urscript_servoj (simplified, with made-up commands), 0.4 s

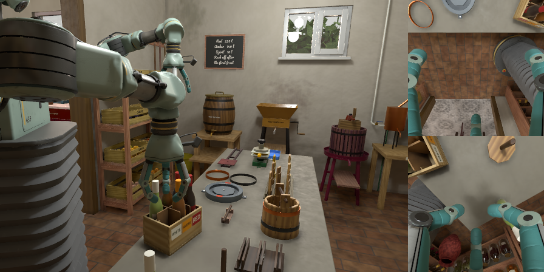R joints 105 51 -110 110 -112 93 -54, 466 -264 260, 0 1 -100, -10 -99 -1, 39, tips 0 -28 146, 24 14 146, -24 14 147. L joints 122 39 -106 77 -111 125 -98, 540 286 474, 0 0 -100, 0 -100 0, 142, tips 0 82 147, 71 -41 147, -71 -41 147. Torso joints 411. Base. Camera 428 -874 536, 20 96 -22, 98 -20 2
right: servoj([1.8264, 0.8837, -1.9210, 1.9266, -1.9595, 1.6281, -0.9496])
right: rq_move(184)
right: set_thumb([0.000, -0.028, 0.146])
right: set_index([0.024, 0.014, 0.146])
right: set_middle([-0.024, 0.014, 0.147])
left: servoj([2.1362, 0.6809, -1.8494, 1.3393, -1.9381, 2.1857, -1.7039])
left: rq_move(0)
left: set_thumb([0.000, 0.082, 0.147])
left: set_index([0.071, -0.041, 0.147])
left: set_middle([-0.071, -0.041, 0.147])
set_torso([0.411])
set_base([0.000, 0.000, 0.0000])

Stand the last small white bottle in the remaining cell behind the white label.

right: servoj([1.8965, 1.1680, -2.0116, 1.9425, -2.0104, 1.6657, -1.2388])
right: rq_move(185)
right: set_thumb([0.000, -0.027, 0.146])
right: set_middle([-0.024, 0.014, 0.146])
left: servoj([2.1356, 0.6798, -1.8501, 1.3372, -1.9384, 2.1856, -1.7053])
